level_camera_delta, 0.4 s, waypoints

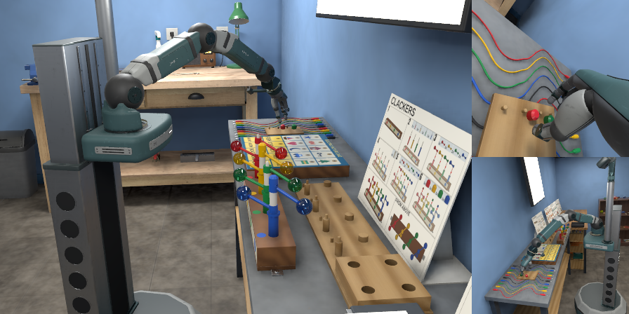R 184 484 1929, 18 98 -10, 47 1 88, 29, tips 15 17 125, 15 77 126, 6 43 74. Base. Camera 541, -1 32 95, 100 2 0

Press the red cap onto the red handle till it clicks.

R500519501501500499490t500507500i500492500m500501499 B500500500
